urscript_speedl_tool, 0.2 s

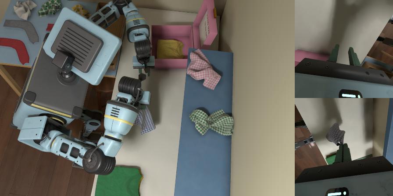R -31 1256 572, 22 98 3, 97 -21 -15, 2. L -25 1449 856, 4 99 -12, -100 4 0, 31. Base. Camera 2399, -1 90 44, 100 1 0

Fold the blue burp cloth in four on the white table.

speedl(in_tool([0.007, 0.010, 0.003, 0.03, -0.07, 0.68]), a=5) # right
rq_move(253) # right
speedl(in_tool([0.036, 0.013, -0.002, 0.05, 0.23, -0.12]), a=5) # left
rq_move(184) # left
set_base([0.000, 0.000, 0.00])
